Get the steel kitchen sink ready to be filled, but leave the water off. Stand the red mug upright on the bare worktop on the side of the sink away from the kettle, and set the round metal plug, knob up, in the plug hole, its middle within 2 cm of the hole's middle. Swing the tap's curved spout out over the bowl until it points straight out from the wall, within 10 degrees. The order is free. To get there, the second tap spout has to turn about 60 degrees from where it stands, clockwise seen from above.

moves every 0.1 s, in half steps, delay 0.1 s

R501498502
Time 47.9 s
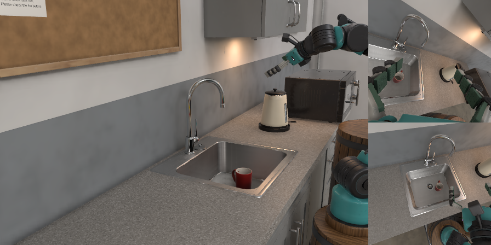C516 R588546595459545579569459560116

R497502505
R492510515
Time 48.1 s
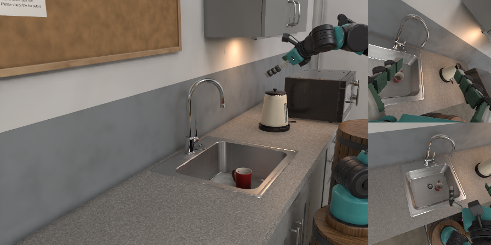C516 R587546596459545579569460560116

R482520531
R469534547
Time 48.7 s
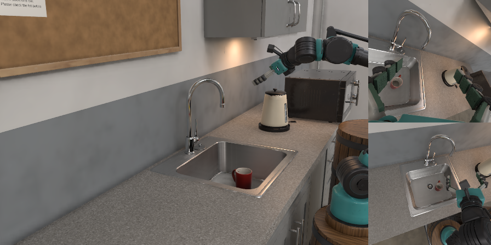C516 R575559613459547578571462559115

R453556574479512510500
R453556574475512511480
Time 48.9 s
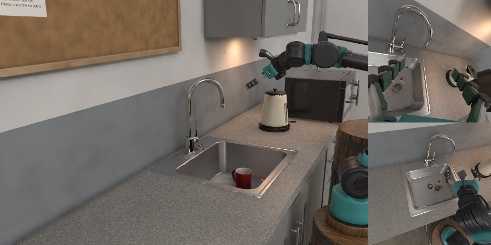C516 R570566622461552576575469559100

R453556571473512512500
R453554571473512512480
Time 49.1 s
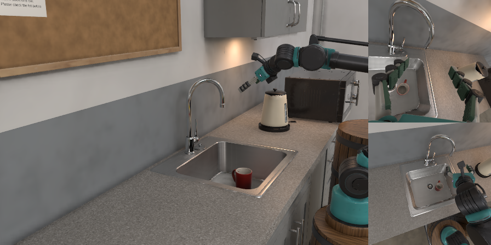C516 R565572630462557573579479558088

R453554571473512512500
R451556573475510514487
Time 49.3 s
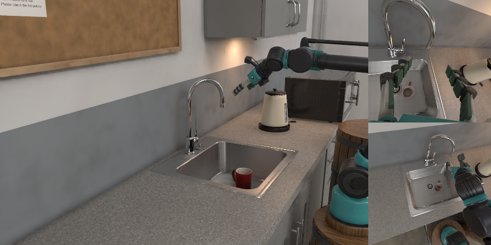C516 R559578637463563569582488556075

R456552569479508512500
R461546562485506507500
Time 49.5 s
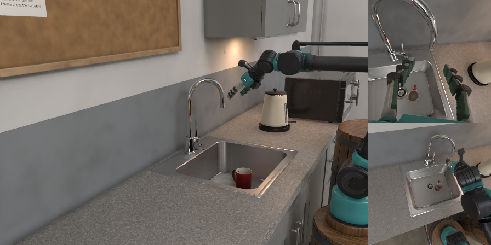C516 R554585645462566564584496554069

R469536547491504505500
R480522532
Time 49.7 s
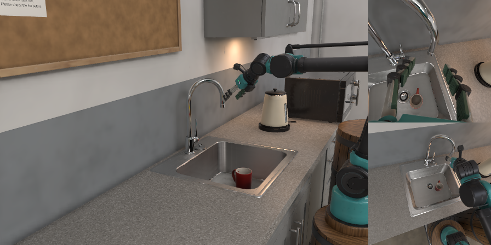C516 R551588650462568563585499553069

R492510515
hold
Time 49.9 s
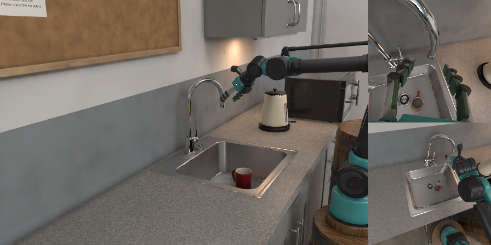C516 R549591653462568562585500552069

R503498500
hold
hold
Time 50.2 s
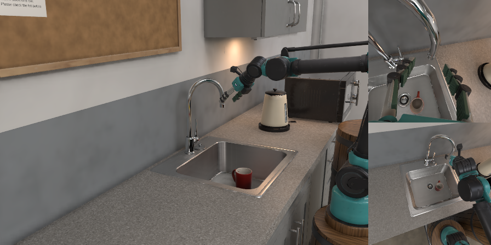C516 R549591653462568563585500552069

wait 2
R504494499
hold
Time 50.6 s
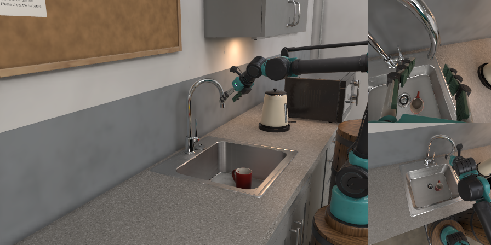C516 R549591653462568563585500552069

R504496499
hold
hold
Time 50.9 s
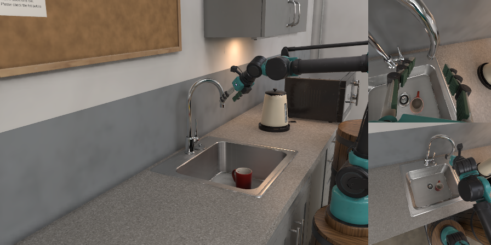C516 R549590653462568563585500552069

R498498507
R493502516
R482506531
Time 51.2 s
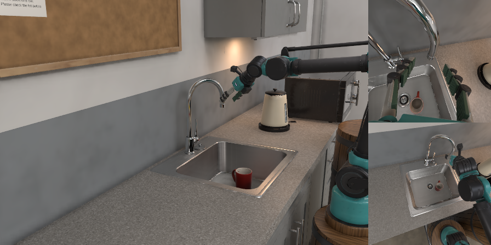C516 R548591654462568563585500552069

R475508542
R475508545499500498500
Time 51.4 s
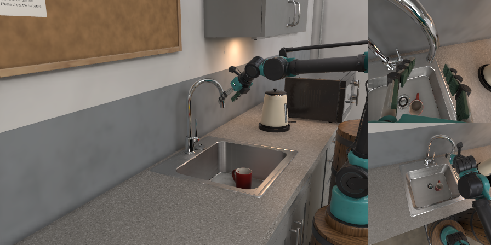C516 R547591657462568563585500552069

R478506539
R485504529
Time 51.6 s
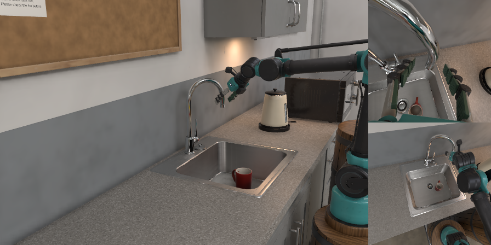C516 R543593663462569562585500552069

R491502518
hold
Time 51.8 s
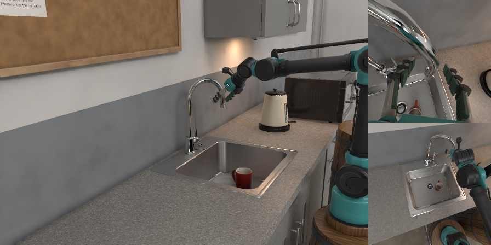C516 R541594666462569562585500552069

hold
R502496499501500502460
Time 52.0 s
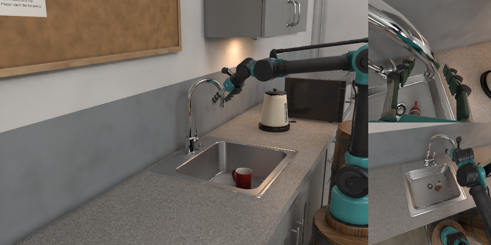C516 R541594667462569562585500552069

R502498499500500500460
R503498500500500500460
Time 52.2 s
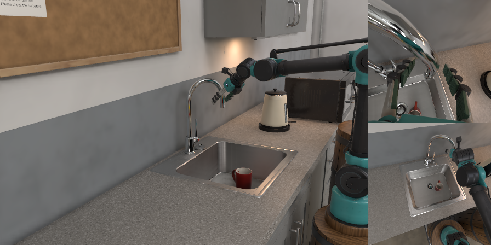C516 R541594666462568562585500552069

hold
R503496500500500500460
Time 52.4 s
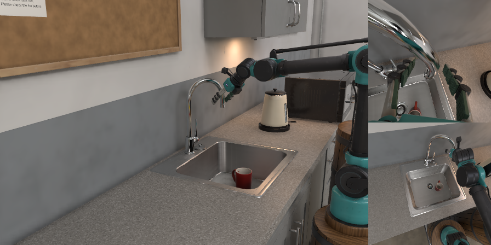C516 R541594667462568562585500552061

R502496499500500500460
hold
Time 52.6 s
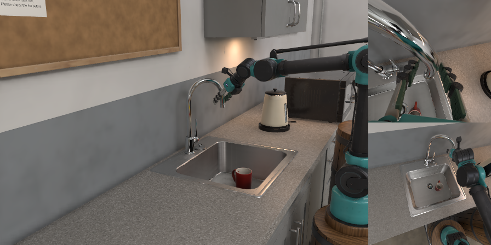C516 R541594667462568562585500552035

hold
hold
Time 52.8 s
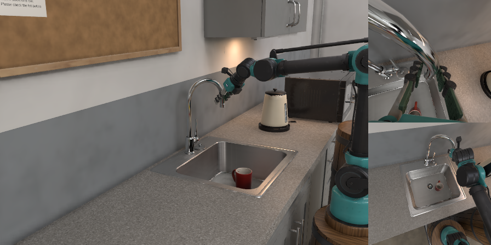C516 R541594667462568562585499552026

hold
R498498494
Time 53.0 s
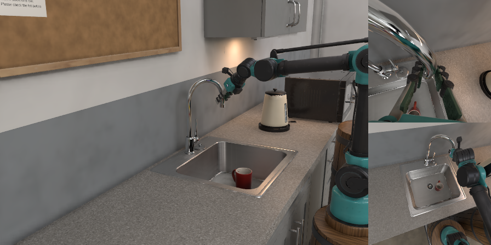C516 R541594667463568563585499552022

R503498485498498501500
R510498471
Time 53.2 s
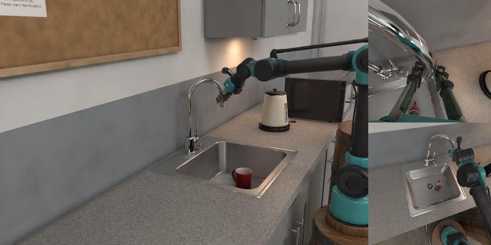C516 R542594667463569563585499552022

R517496449500496503490
R522496429500492503500
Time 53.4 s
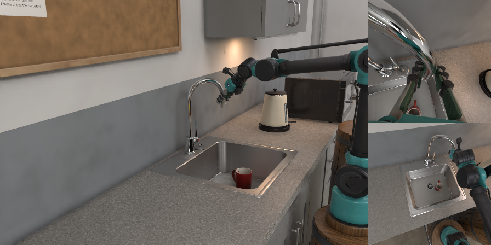C516 R543594664463569562585499552022

R518496419500490503500
R511496417498490504500
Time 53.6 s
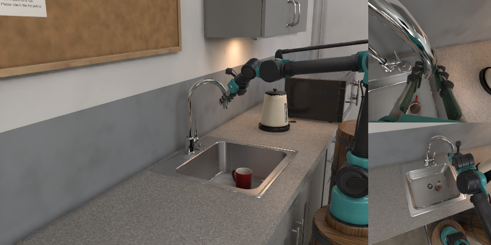C516 R546594655461568561584499555022

R504496415498488501500
R499496415498486501500
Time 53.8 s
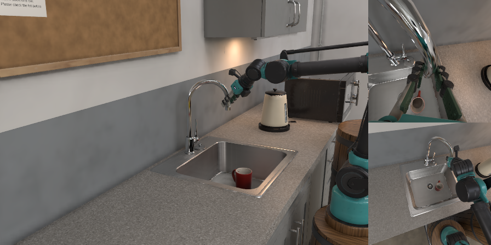C516 R547594649459568561583499556022

R490498417498484501500
R484498419498484501500
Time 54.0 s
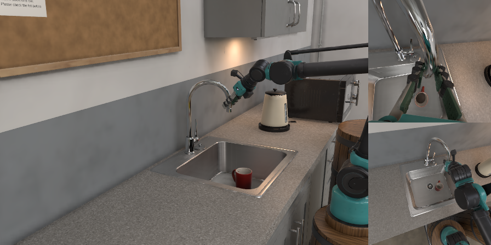C516 R547594640456568559580499560022

R478498422498482501500
R475498427500482500500
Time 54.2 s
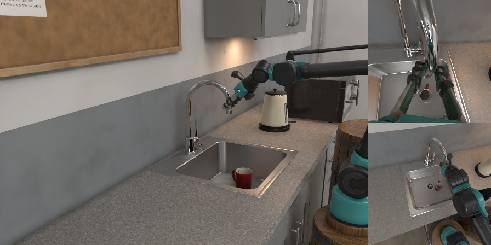C516 R544594629452568555576500566022

R478498443498484501500
R485498463497490500500
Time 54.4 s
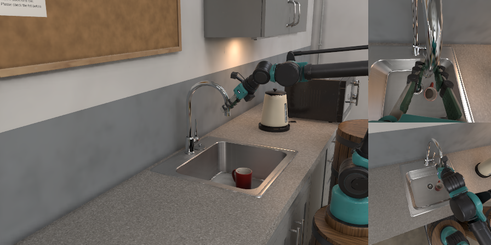C516 R541594621449568553572499570022

R493498482499494498500
hold
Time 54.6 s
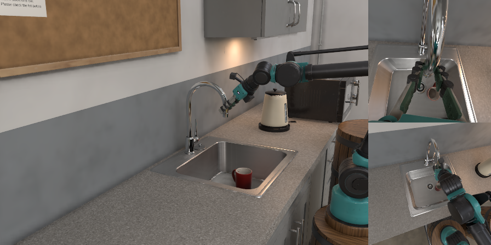C516 R540594618448568551570500571022

hold
hold
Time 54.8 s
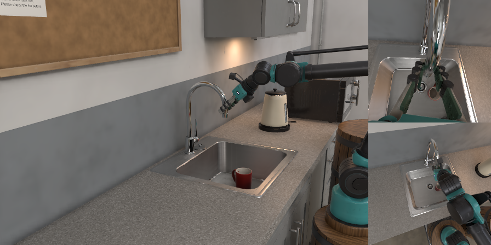C516 R539594618448568551570500572021

R503498500500498500533
hold
hold
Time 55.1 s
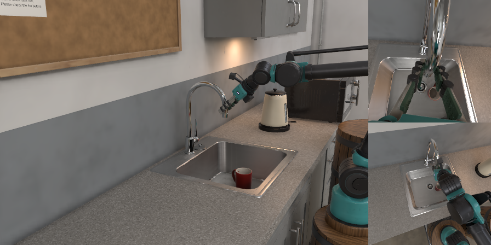C516 R539594618448568551569500572021

hold
hold
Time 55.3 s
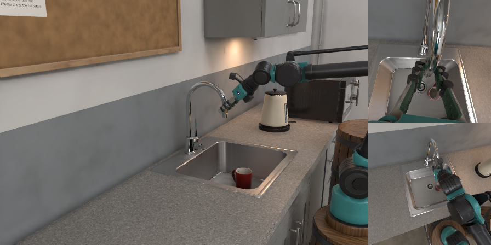C516 R540594618447568551569500572022

hold
hold
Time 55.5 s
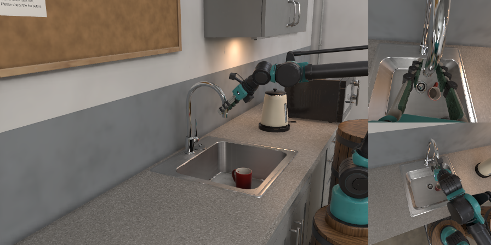C516 R540594618447568550569500572046

hold
R506496495
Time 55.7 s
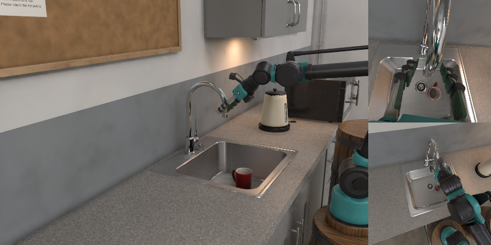C516 R540594618447568550569500572055

R515496487
R529502475500500500505
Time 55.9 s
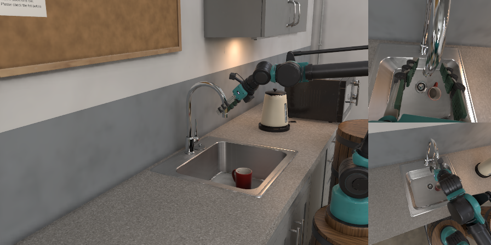C516 R540594617447568550569500572055

R546508461
R555526459500502500518
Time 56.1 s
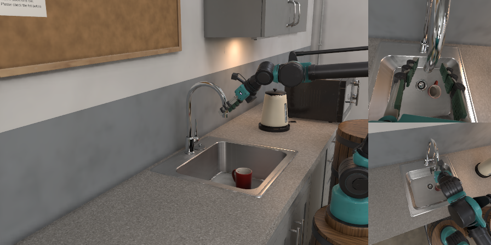C516 R544594614447569550569500572055

R554552468499506498500
R546574480496514498532
